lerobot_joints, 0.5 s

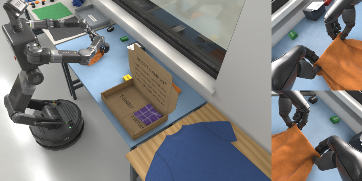R joints 73 18 -85 62 75 -49 21, 599 -28 53, -18 13 -97, 89 45 -11, 3, tips 17 42 122, 21 61 125, 4 58 126, -13 53 122, -27 54 110. L joints 61 25 -63 68 65 -59 13, 598 104 54, -18 -13 -97, -90 42 11, 1, tips 17 -44 122, 23 -60 126, 5 -59 125, -13 -53 122, -27 -55 109. Torso joints 320. Base. Camera -137 -1611 1385, 39 55 -74, 82 -57 1
{"right_j1.pos": 72.9, "right_j2.pos": 18.4, "right_j3.pos": -84.5, "right_j4.pos": 62.1, "right_j5.pos": 74.8, "right_j6.pos": -48.8, "right_j7.pos": 21.4, "right_grip.pos": 3, "right_thumb_x.pos": 16.7, "right_thumb_y.pos": 41.7, "right_thumb_z.pos": 122.2, "right_index_x.pos": 21.4, "right_index_y.pos": 60.7, "right_index_z.pos": 125.5, "right_middle_x.pos": 3.8, "right_middle_y.pos": 58.5, "right_middle_z.pos": 125.6, "right_ring_x.pos": -12.6, "right_ring_y.pos": 53.1, "right_ring_z.pos": 121.8, "right_little_x.pos": -27.1, "right_little_y.pos": 54.5, "right_little_z.pos": 109.5, "left_j1.pos": 61.5, "left_j2.pos": 25.4, "left_j3.pos": -62.6, "left_j4.pos": 67.5, "left_j5.pos": 64.5, "left_j6.pos": -58.9, "left_j7.pos": 13.4, "left_grip.pos": 1, "left_thumb_x.pos": 17.4, "left_thumb_y.pos": -44.0, "left_thumb_z.pos": 122.0, "left_index_x.pos": 23.3, "left_index_y.pos": -60.0, "left_index_z.pos": 125.7, "left_middle_x.pos": 4.6, "left_middle_y.pos": -59.3, "left_middle_z.pos": 125.4, "left_ring_x.pos": -12.7, "left_ring_y.pos": -52.9, "left_ring_z.pos": 121.6, "left_little_x.pos": -27.1, "left_little_y.pos": -54.8, "left_little_z.pos": 109.4, "t1.pos": 320.3, "forward.pos": 0.0, "left.pos": 0.0, "turn_left.pos": 0.0}

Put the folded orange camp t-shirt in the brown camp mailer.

{"right_j1.pos": 75.7, "right_j2.pos": 26.9, "right_j3.pos": -83.5, "right_j4.pos": 81.0, "right_j5.pos": 66.1, "right_j6.pos": -50.9, "right_j7.pos": 36.6, "right_grip.pos": 0, "right_thumb_x.pos": 19.2, "right_thumb_y.pos": 67.7, "right_thumb_z.pos": 108.9, "right_index_x.pos": 20.0, "right_index_y.pos": 41.0, "right_index_z.pos": 117.4, "right_middle_x.pos": 4.4, "right_middle_y.pos": 49.3, "right_middle_z.pos": 121.4, "right_ring_x.pos": -12.6, "right_ring_y.pos": 52.7, "right_ring_z.pos": 121.6, "right_little_x.pos": -27.5, "right_little_y.pos": 54.9, "right_little_z.pos": 109.5, "left_j1.pos": 61.1, "left_j2.pos": 33.1, "left_j3.pos": -60.3, "left_j4.pos": 85.3, "left_j5.pos": 59.9, "left_j6.pos": -61.9, "left_j7.pos": 25.2, "left_grip.pos": 0, "left_thumb_x.pos": 19.0, "left_thumb_y.pos": -69.0, "left_thumb_z.pos": 108.9, "left_index_x.pos": 20.2, "left_index_y.pos": -40.3, "left_index_z.pos": 117.6, "left_middle_x.pos": 4.9, "left_middle_y.pos": -48.4, "left_middle_z.pos": 120.4, "left_ring_x.pos": -12.7, "left_ring_y.pos": -53.2, "left_ring_z.pos": 121.6, "left_little_x.pos": -27.2, "left_little_y.pos": -55.4, "left_little_z.pos": 109.4, "t1.pos": 320.2, "forward.pos": 0.0, "left.pos": 0.1, "turn_left.pos": 0.0}
